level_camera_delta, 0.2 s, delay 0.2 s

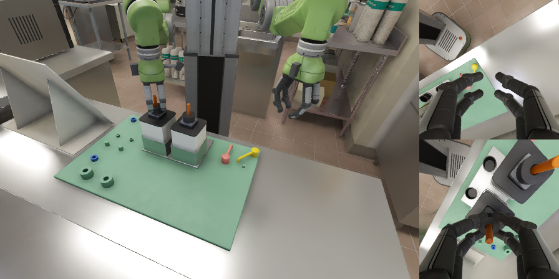R -152 349 573, 0 100 0, 27 0 -96, 7, tips 20 -10 144, 18 13 145, -18 17 145, -18 -16 146. L 236 301 501, 0 100 0, 61 0 -79, 21, tips 18 18 147, 18 -18 146, -18 -18 147, -18 18 147. Base. Camera 1353, 3 64 77, 100 -4 0

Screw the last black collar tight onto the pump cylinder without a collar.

R498500500500487500528t499483503i500514501m500511501r500489501 L499500500500500500501i500500500m500500500r500500500 B500500500
